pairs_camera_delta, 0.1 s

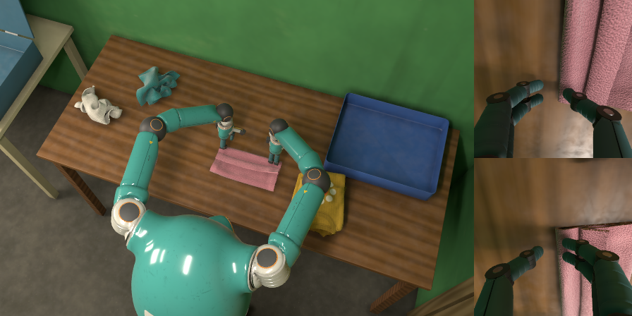R 165 -9 1952, 4 44 90, -34 85 -40, 27, tips 0 -23 146, 12 21 146, -12 22 146. L -41 -71 1994, 3 44 90, -34 85 -40, 28, tips 0 23 145, 12 -22 147, -12 -22 146. Base. Camera 1775, -3 -46 -89

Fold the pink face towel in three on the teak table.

R: position x=+3 y=-11 z=-6 rotation rx=+1.5 ry=+0.5 rz=-0.3 grip=+1 thumb thumb_x=+0 thumb_y=+0 thumb_z=+0 index index_x=+0 index_y=+0 index_z=+0 middle middle_x=+0 middle_y=+1 middle_z=+0 | L: position x=+2 y=-11 z=-6 rotation rx=+1.5 ry=+0.5 rz=-0.3 grip=-1 thumb thumb_x=+0 thumb_y=+0 thumb_z=+0 index index_x=+0 index_y=+0 index_z=+0 middle middle_x=+0 middle_y=+0 middle_z=+1
